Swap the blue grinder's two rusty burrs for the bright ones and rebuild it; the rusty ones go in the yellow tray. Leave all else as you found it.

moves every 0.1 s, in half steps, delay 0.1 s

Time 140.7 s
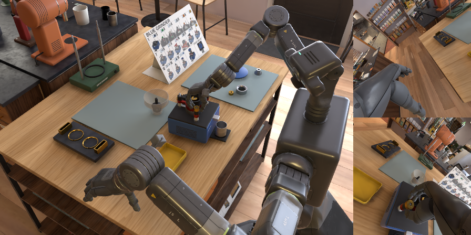C544 R517743520500600500424500564029t515524625i524569626m507569626r490541565l479539559e594666555 L456688371500600500589500454096t515512623i521394624m504394625r487393622l472396602e535673319

R502500498500594498500e420486447
R504500500502554498500
hold
Rm499500500
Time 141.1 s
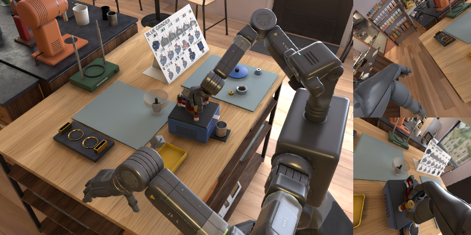C544 R517743520500600500466500594029t515524625i524569626m507569626r490541565l479539559e580664546 L456688371500600500589500454096t515512623i521394624m504394625r487393622l472396602e535672319

hold
Rt500504500i500497500m499497500
Rt500506500i500494500m500495500
R500502500498498500500t500506500i500494500m500495500
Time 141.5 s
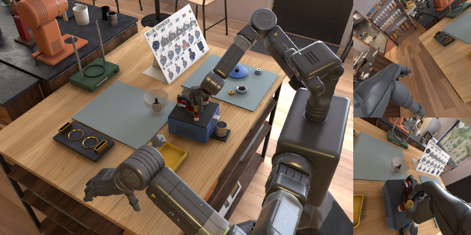C544 R517743520500600501466500594025t515526625i524567626m506567625r490541565l479539559e579664546 L456688371500600500589500454096t515512623i521394624m504394625r487393622l472396602e535672319

R500500502498496500500t500503500i500494500m500495500
R500498502500492500500t500500499i500498500m500495500
R502498502500460500500t500505499i499497499m500499499
R502500502498422500500t501513497i499495498m500497498r500500499l500500499
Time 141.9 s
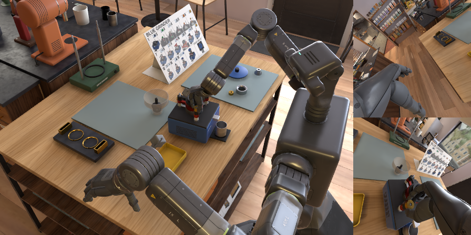C544 R517743520501600500461500592019t515528625i524563626m506562626r490541565l479539559e580664546 L456688371500600500589500454096t515512623i521394624m504394625r487393622l472396602e535672319

R502498502498396502500t501515496i499493498m500496498r500500497l501500497e588520556
R502498502500390502500t501515496i499492498
R502498502500394502500t501516495i498491497m500495498r500500497l501500497e587526544
R500498502500398500500t501516495i498490497m500494497r500500497
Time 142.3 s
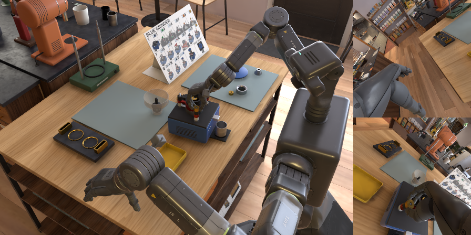C544 R517743520501600500412500547016t515531624i524563626m506562625r490541563l479540557e594667556 L457688371500600500589500454096t515512623i521394624m504394625r487393622l472396602e535672319

R500498502498406500500t501517495i498489496m500493497l500500498
R502498500498416500500r500500497l500500498
R500498500498422502500l500501498
R500498500498426502500e513558521
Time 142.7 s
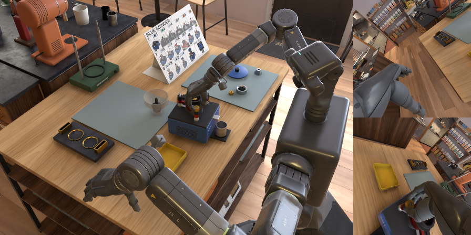C544 R517743520501600500401501487016t515531624i524563626m506562625r490540559l479540554e606673561 L456688371500600500589500454096t515512623i521394624m504394625r487393622l472396602e535673319

R502498500500424502500r500501498l500501498e504582524
R502498502500422502500t502517495m500494498e493592520
R502498502500414500500t502515496i499491498m500495498l500501498e473584510 Le500500500
R502498502500404500500t502512496i499492498m500496498r499501499
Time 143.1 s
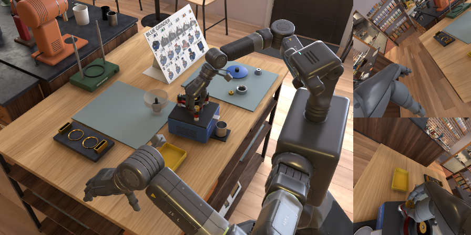C544 R517743520500600500425501434016t515531624i524563626m506562625r490541557l478541552e605690566 L456688371500600500589500454096t515512623i521394624m504394625r487393622l472396602e535673319

R502498500500396500500t502514495i498491497m499494497
R502498500500390500500t502516495i498489496r500501499
R502498500498388500500m500493497r500501499
R502498500498386500500t502514496i499491497m500495498e407506460
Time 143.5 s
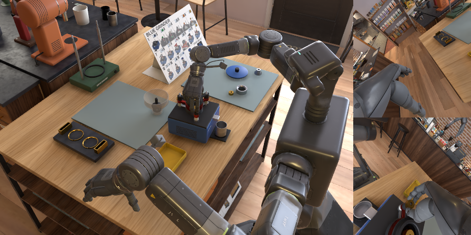C544 R517743520500600500488500401016t515531624i524563626m506562625r490542556l478542551e591697562 L456688371500600500589500454096t515512623i521394624m504394625r487393622l472396602e535673319

R504498500500388500500t502512497i499492498m500496499
R504498502502388500500t502514496e412486448
R504498502502388500500t502516495i498491497m500495498
R504498502502388500500t502518495i498490497m500494498e426468443
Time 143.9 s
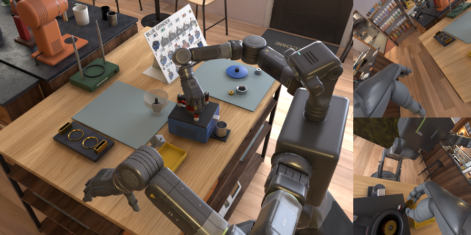C544 R517743520500600499552499415016t515531624i525563626m506562625r490543556l478542551e577697555 L456688371500600500589500454096t515512623i521394624m504394625r487393622l472396602e535673319

R504498502502388500500e440442442
R504498502502390500500e450422441 Le500498500
R504498502502414500500e467440454
R504498504500456500500t501512496i498492497m500497498
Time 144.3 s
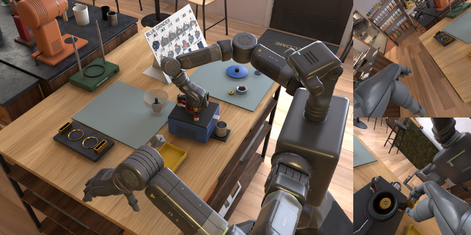C544 R517743520500600500596500473016t515531625i524562626m506561625r490543556l478542551e565687544 L456688371500600500589500454096t515512623i521394624m504394625r487393622l472396602e535672319

hold
R504498504500498500500t501513496
hold
Rt502510497i499494498m500497499
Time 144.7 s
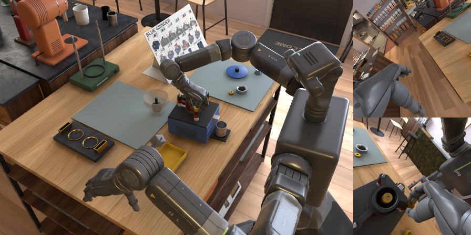C544 R517743520500600499599500484016t514530624i524562625m506561625r490543556l478542551e563684541 L456688371500600500589500454096t515512623i521394624m504394625r487393622l472396602e535672319

R502498502500502500500t501503500i500498500m500499500
R502498502500514500500t500499500i500501500m500501500
R504498502500554500500t500499500i500501500m500502500
R504498502502594502500t500498500i500502500m500502500e532506534
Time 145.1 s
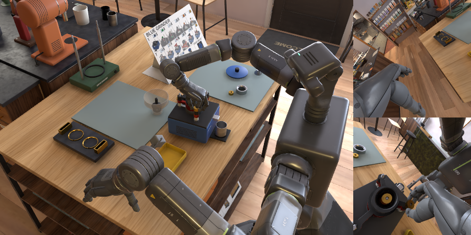C544 R517743520500600500598500478019t514529625i524563626m506563625r490543556l478542551e563684541 L456688371500600500589500454096t515512623i521394624m504394625r487393622l472396602e535672319

R502498504500616500500t501498500i500503500m500502500e551500547 Le502500498
R502498502500622500500t501496500i500505500m500504500r500499502l500499501
R502498502498624500500t501497500m500505500r500499504l500499504e582496559
R502496500500624502500l500499503
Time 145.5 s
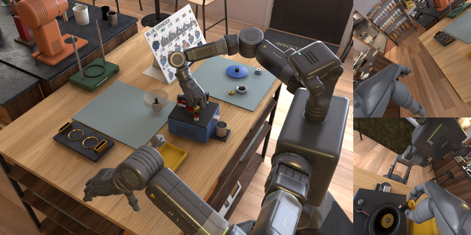C544 R517743520501600501555500416027t514525625i524567626m506567625r490542557l478541551e572685550 L456688371500600500589500454096t515512623i521394624m504394625r487393622l472396602e535672319

R502496500500624502500m500501500r500499506l501499505e604484553
R504496500498624502500l500500503e603476543
R504498500498622502500r500499505l500500503
R502498500498620502500r500500502e587454516
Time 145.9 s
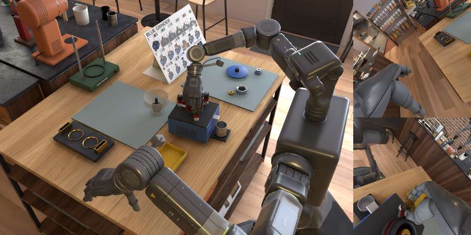C544 R517743521501600501465501406029t515524625i524569626m506569625r490540564l478540557e595680561 L456688371500600500589500454096t515512623i521394624m504394625r487393622l472396602e535672319

R502496498498608504500r500500502l500500501
R502494498498594504500t500501500l501500501
R502498498500582502500e518410465
R500498500500568500500
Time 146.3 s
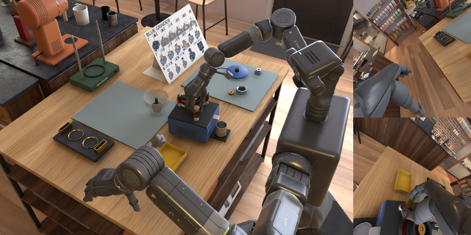C544 R517743520500600500418500443029t515525625i524569626m506569625r490540566l478540558e604672561 L456688371500600500589500454096t515512623i521394624m504394625r487393622l472396602e535672319

R500498502500558500500l500499501e491422455
R502498502500552500500e494456472
R502498500500550500500e495478484
R502500502500552500500e494494494
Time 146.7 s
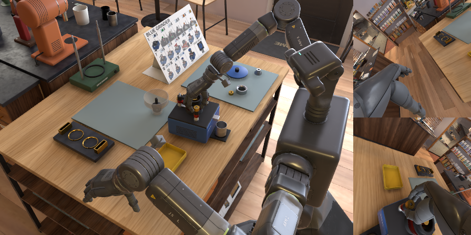C544 R517743520501600500402501482029t515525625i524569626m506569625r490540566l478539559e603656552 L456688371500600500589500454096t515512623i521394624m504394625r487393622l472396602e535672319

R500498502500562500500e490514507
R500498502500572502500e481530513
R498498502500580502500e467542514
R498498502500596502500e442542504
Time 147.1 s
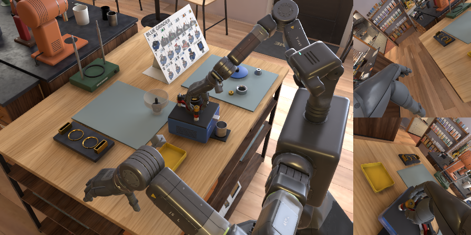C544 R517743520500600500402500521029t515525625i524569626m506569625r490540566l478539559e602659554 L456688371500600500589500454096t515512623i521394624m504394625r487393622l472396602e535672319

R500498502500612500500
R500498502500622500500
R500498500500610500500
R502500498500572500500
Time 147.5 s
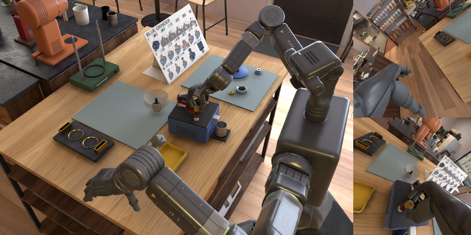C544 R517743520500600500443500582029t515525625i524569626m506569625r490540566l478539559e588663550 L456688371500600500589500454096t515512623i521394624m504394625r487393622l472396602e535672319

hold
R504500504500506498500
hold
Rt500501500i500499500
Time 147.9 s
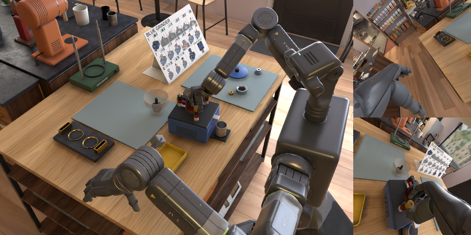C544 R517743520500600500462500592028t515525625i524569626m506568625r490540566l478539559e581663546 L456688371500600500589500454096t515512623i521394624m504394625r487393622l472396602e535672319

R500500500t500506500i500494500m500495501
R500500500500498500500m500490501
Rt500506500i500494500m500495500
R500500502500496500500t500500499i500494500m500495500
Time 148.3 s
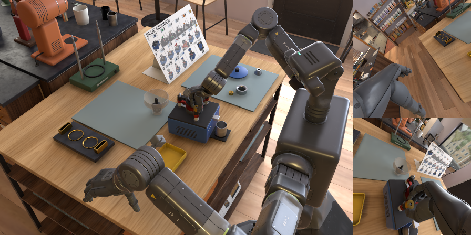C544 R517743520500600500461500592019t515529625i524563626m506563626r490540566l478539559e580662546 L456688371500600500589500454096t515512623i521394624m504394625r487393622l472396602e535672319

R500500502500468500500t501508498i499497499m500497498r500500499e523496513
R502500502498426500500t502515496i499495498m500494497r500500497l501500498
R502498502498394500500t502520494i499494497m500493496e590518558
R502498502500380500500i499493497r500500497l501501497
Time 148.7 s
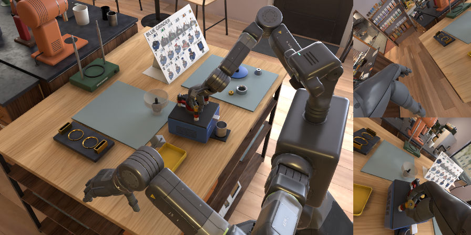C544 R517743520501600499427501569017t515530624i524563625m506561625r490540564l479539558e590664552 L456688371500600500589500454096t515512623i521394624m504394625r487393622l472396602e535672319

R502498502500386502500i498491497m500492497r500500497e590532550
R502498502500400502500r500500497l500500498
R500498500498412500500t500517495r500500497l500500498
R500498500498420500500
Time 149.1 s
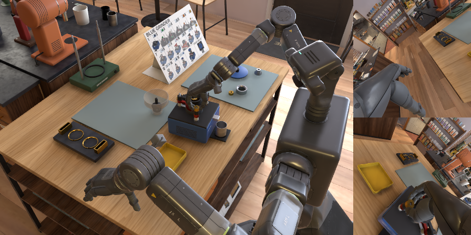C544 R517743520501600501401501512016t516531624i523563625m506561625r490540561l479540555e602668559 L456688371500600500589500454096t515512623i521394624m504394625r487393622l472396602e535672319

R500498500498424502500i499490497r500501497l500501498e526546522
R500498500500426502500e514566525
R502498500500424502500t500512497i499493499m500494498r500501498l500501498e502584524
R502498500500418500500r500501498l500501498e487578517
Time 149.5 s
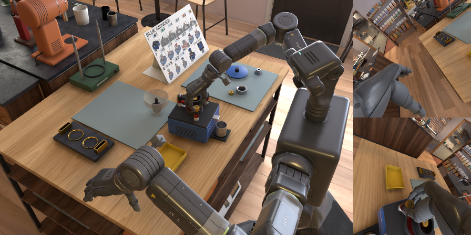C544 R517743520500600500408500461016t515531624i524563625m506561625r490541558l478541553e608677563 L456688371500600500589500454096t515512623i521394624m504394625r487393622l472396602e535672319

R502498500500414500500i499493498
R502498500500404500500r499501499
R502498500500392500500t500514496i499492497m500493497r499502499
R502498500498382500500t500516495e414524476
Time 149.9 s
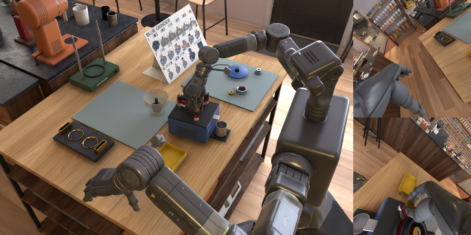C544 R517743520500600501447501415016t515531625i524563626m506562626r490542556l478542551e602690565 L456688371500600500589500454096t515512623i521394624m504394625r487393622l472396602e535672319

R504498500498378500500t501518494i499491497m500492496r500501500
R504498500500378500500t501515496i499492498m500493497e399508455
R504498500500378500500t501513496i499493498m500494497
R504498502502378500500t501515495i499492497m500493497e404496440
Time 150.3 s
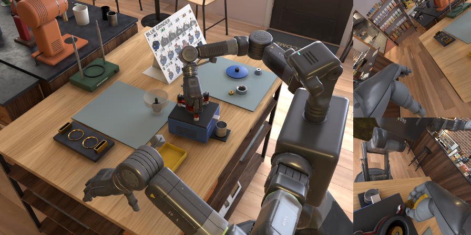C544 R517743520500600499535500406016t515531625i524562626m506561625r490543556l478542551e579694556 L456688371500600500589500454096t515512623i521394624m504394625r487393622l472396602e535672319

R504498502502376500500t501517495m499492497e416486437
R504498502502378500500t501518494i498491497e430458437
R504498502502378500500e442440440
R504498504502408500500t501516495i498492498m500494497e463450454
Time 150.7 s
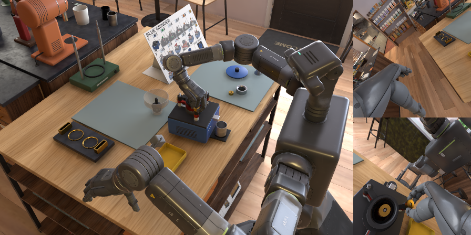C544 R517743520500600499593500463016t515531624i524562625m505561625r490543556l478542551e565688544 L456688371500600500589500454096t515512623i521394624m504394625r487393622l472396602e535672319

R504498504502450500500t501514496i499493498
R504498504t500512497m500495498
hold
Rt501515496m500494498
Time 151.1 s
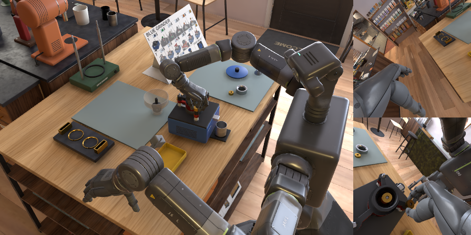C544 R517743520500600500599500484016t514530625i524562625m506561625r490543556l478542551e563685542 L456688371500600500589500454096t515512623i521394624m504394625r487393622l472396602e535672319

Rt501511497i499495498m500496498
R502498502500502500500t501503499i500499499m500499499
R502498502500512500500t500499500i500501500m500501500
R504498504500548500500t500499500i500501500m500501500e515500513
R504498504500586500500t500498500i500502500m500502500
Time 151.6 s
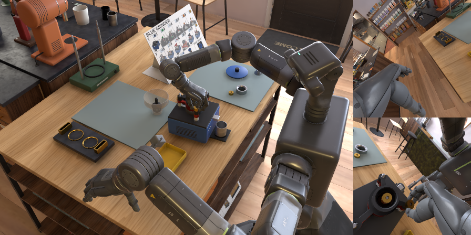C544 R517743520500600500598500478019t514529625i524563625m505563626r490543556l478542551e564685543 L456688371500600500589500454096t515512623i521394624m504394625r487393622l472396602e535672319

R504498504500608500500t501498500i500503500m500502500e545504541
R502498502500612500500t501496500i500505501m500506500r500499502l500499501
R502498500500614502500t501497500i500504500m500506499r500498503l501498503e572494553
R502498500500614502500m501504500r500498506l501498505
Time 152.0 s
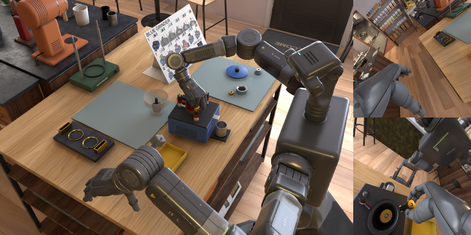C544 R517743521501600501568500427025t514526625i524567625m506566626r490543556l478541551e571686549 L456688372500600500589500454096t515512623i521394624m504394625r487393622l472396602e535672319

R502496500498614502500m501500500r500500504l500500504e592490552
R502498500498614502500r500499503l500500502e597484546
R502496500498614502500r500500502l500500502
R504496500498612502500r500500502e592468526
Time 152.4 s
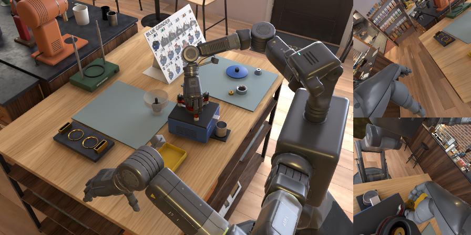C544 R517743520501600501488501401030t515524625i524569625m506569625r490541562l478540556e592682560 L456688371500600500589500454096t515512623i521394624m504394625r487393622l472396602e535672319

R504498500498608502500r500500502l500500502
R502498500498604502500r500500502e562440498
R500496500498592502500l501500501
R500496500500578502500r500499501l501500501
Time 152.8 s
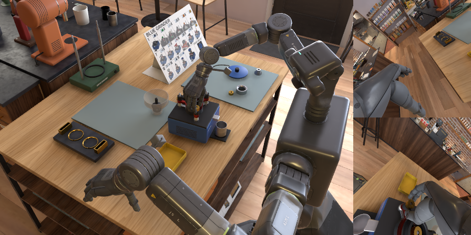C544 R517743520501600500425501434029t515524625i524569625m507569625r490541565l478540558e605672561 L456688371500600500589500454096t515512623i521394624m504394625r487393622l472396602e535672319

R502498498500568500500r500499501
R502498500500564500500e489412449
R502498502500556500500e489442463
R502498502500550500500e491474481
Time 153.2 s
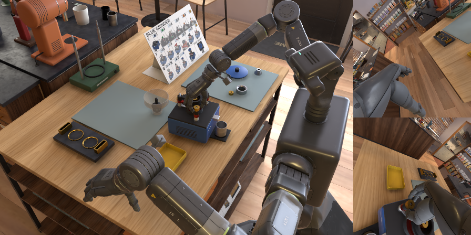C544 R517743520500600500405500469029t515524625i524569625m507569625r490540566l479540559e604659554 L456688371500600500589500454096t515512623i521394624m504394625r487393622l472396602e535672319

R502500502500548500500e494498496
R500500502500554500500e491518509
R500500502500572500500e479540519
R498498502500592502500e459554521
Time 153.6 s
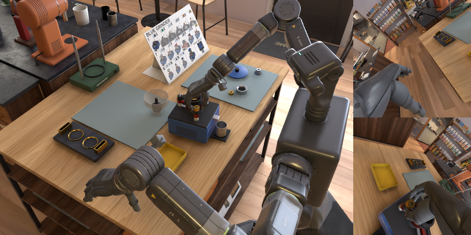C544 R517743520501600500400501508029t515524625i524569625m507569625r490540566l479540559e602659554 L456688371500600500589500454096t515512623i521394624m504394625r487393622l472396602e535672319

R498496502500606502500e434540500
R500498502500610500500
R500500500500612500500e406484446
R500500500500608500500
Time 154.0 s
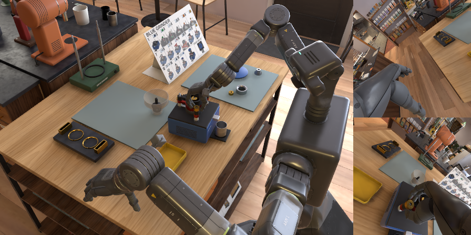C544 R517743520500600500430500571029t515524625i524569625m507569625r490540566l479540559e587663550 L456688371500600500589500454096t515512623i521394624m504394625r487393622l472396602e535672319

R502500500502574498500
R504500502500534498500
R504500502500508498500
hold
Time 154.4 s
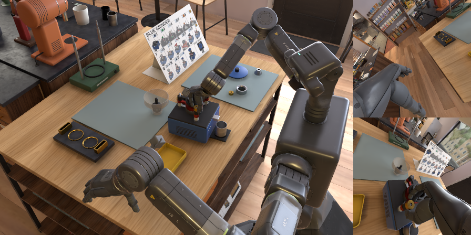C544 R517743520500600500465500594029t515524625i524569625m507569625r490540566l479540559e580662545 L456688371500600500589500454096t515512623i521394624m504394625r487393622l472396602e535672319

hold
Rt500506500i500496500m500495500
R500500500500498500500t500511500i500490500m500490500
R502500502500496500500t500504499i500499500m500498499
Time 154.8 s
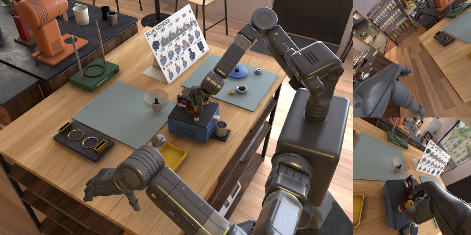C544 R517743520500600500465500594027t515525625i524568625m507568625r490540566l479540559e579662545 L456688371500600500589500454096t515512623i521394624m504394625r487393622l472396602e535672319

R502500504500490500500t501508497i499498499m500497498r500500498l500500499
R502500504498456500500t501514495i499496498m499495497r500500497l500500497e534500522
R500498504498418500500r500500497
R502496504500394500500t500514496i499495499m500494498r500500497l501500498
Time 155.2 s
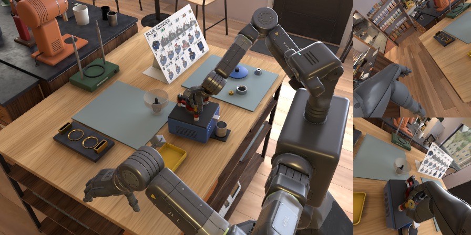C544 R517743520501600500448501586017t516531624i524563624m506563624r490540564l479540557e586663549 L456688371500600500589500454096t515512623i521394624m504394625r487393622l472396602e535672319

R502498504500390502500t500515496m500494498r500500497l501501498e595546566
R502498504500392502500i499494499m500493498r500500497l501501498
R500498504498398502500i499494498r500500497l500500498
R500498504500408502500r500501497l500500498
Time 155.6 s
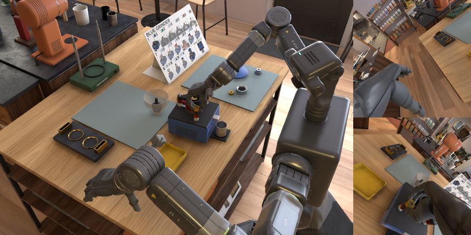C544 R517743520501600500404501530017t516532624i523563625m506563625r490540560l479540555e602671560 L457688371500600500589500454096t515512623i521394624m504394625r487393622l472396602e535672319

R500498502498416502500l500500498
R500498502498422502500
R498498502498424502500t499514495r500501498l500501498e513552519
R500498502500424500500e501578522
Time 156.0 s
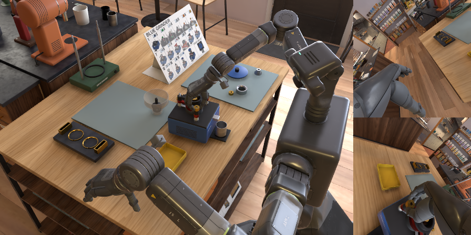C544 R517743520500600500404500474016t516532624i523563625m506563625r490541558l479540552e608678563 L456688371500600500589500454096t515512623i521394624m504394625r487393622l472396602e535672319

R500498502500422500500e489588519
R500498502500414500500r499502499e470578508 Le500500500
R500498502498404500500t499513496i500495499
R500498502498396500500t499515495i499494498
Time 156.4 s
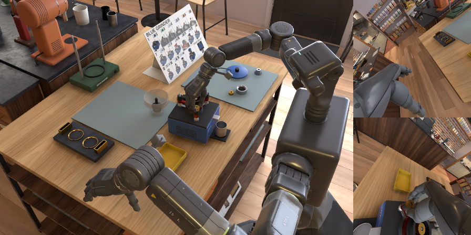C544 R517743520501600500432501427016t516531624i523563625m506563625r490543556l478541551e602693565 L456688371500600500589500454096t515512623i521394624m504394625r487393622l472396602e535672319

R500498502500390500500
R500498500500388502500i499494498e410512468
R502498500500388500500t499514496
R502498500500388500500e407494452
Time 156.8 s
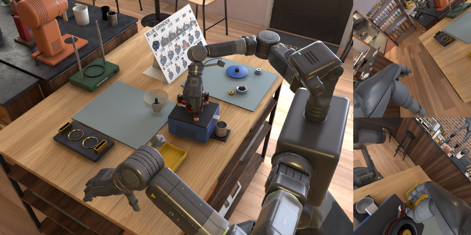C544 R517743520500600500490500400016t516531624i523563625m506563625r490543556l478541551e590696562 L456688371500600500589500454096t515512623i521394624m504394625r487393622l472396602e535672319

R502498500502388500500e408486446
R502498500502388500500
R502498500502388500500e428476443
R502498500502388500500e436448440
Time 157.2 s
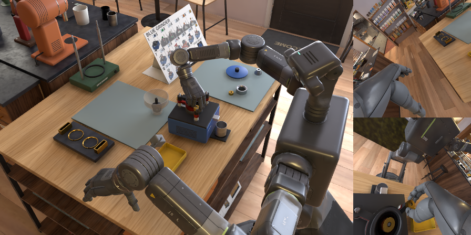C544 R517743520500600499561499421016t515531624i523562624m506563625r490543556l478541551e573695552 L456688371500600500589500454096t515512623i521394624m504394625r487393622l472396602e535672319

R502498500504388500500e450430443
R504496500504418500500e469442456
R504496500504458500500
R504498502
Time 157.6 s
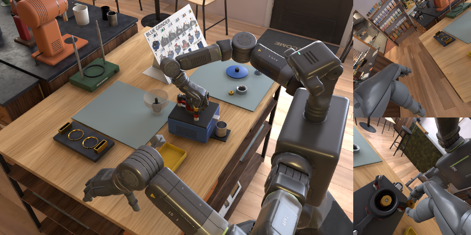C544 R517743520500600499598500479017t516531624i523562624m506563625r490543556l478541551e564685542 L456688371500600500589500454096t515512623i521394624m504394625r487393622l472396602e535672319

Rt498516495
hold
Rt499510497i500497499m500496498
R504498502502502500500t500502500i500499500m500499500
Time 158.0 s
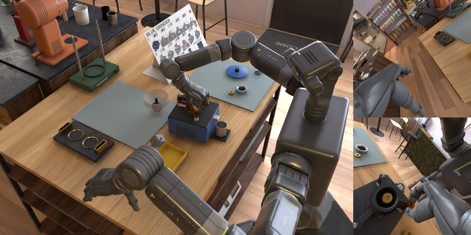C544 R517743520500600499599500484016t515531624i523562624m506563625r490543556l478541551e563684541 L456688371500600500589500454096t515512623i521394624m504394625r487393622l472396602e535672319

R504498502502516500500t500499500i500501500m500501500
R504498502502556502500t500499500i500502500m500501500
R502498502502596502500t500499500i500502500m500502500e534506534
R502498504500618500500t500498500i500503500m500503500
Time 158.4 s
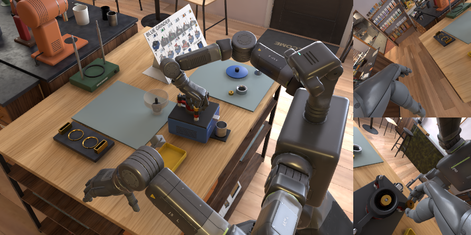C544 R517743520500600500595500470020t515528624i524564625m506564625r490543556l478541551e564685543 L456688371500600500589500454096t515512623i521394624m504394625r487393622l472396602e535672319

R504498504500624500500t500497500i500503500m500503500e570496555
R504500504500622500500i500502500m500503500r500499501l500500501
R504498502500624500500r500499502l501498502e594484556
R502498502500622500500i500501501r500498506l501498505
